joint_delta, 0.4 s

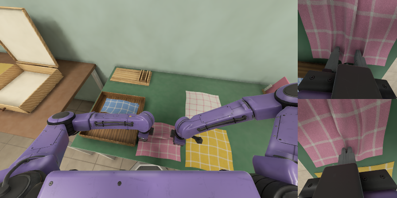R joints 103 43 40 135 -97 -64 36, 294 -158 14, 0 1 -100, 98 -22 0, 3. L joints 58 28 88 117 -89 -107 21, 322 22 13, 0 0 -100, -97 22 0, 40. Torso joints 758. Base. Head 0 55. Camera 121 1 683, 57 0 -82, 0 -100 0

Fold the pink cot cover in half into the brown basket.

R497501498496499501497501 L498500498498488504498497 B500500500
